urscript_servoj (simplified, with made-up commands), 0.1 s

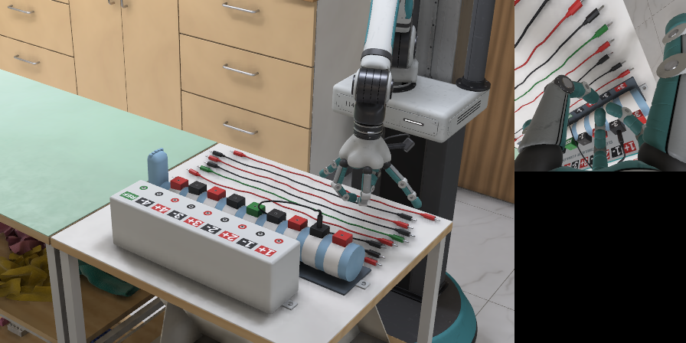R joints -23 26 101 -2 50 23, 569 214 116, 6 0 -100, 100 2 6, 18, tips 0 -17 132, 112 -37 129, 10 14 133, -10 13 133, -113 -37 129. Torso joints 608. Base. Camera 1972 957 1006, -72 -52 -46, -59 81 1
servoj([-0.4074, 0.4454, 1.7606, -0.0297, 0.8765, 0.4049])
rq_move(227)
set_thumb([0.000, -0.017, 0.132])
set_index([0.112, -0.037, 0.129])
set_middle([0.010, 0.014, 0.133])
set_ring([-0.010, 0.013, 0.133])
set_little([-0.113, -0.037, 0.129])
set_torso([0.608])
set_base([0.000, 0.000, 0.0000])

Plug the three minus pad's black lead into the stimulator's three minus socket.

servoj([-0.4144, 0.4737, 1.7839, -0.0001, 0.8660, 0.5484])
rq_move(226)
set_thumb([0.000, -0.017, 0.133])
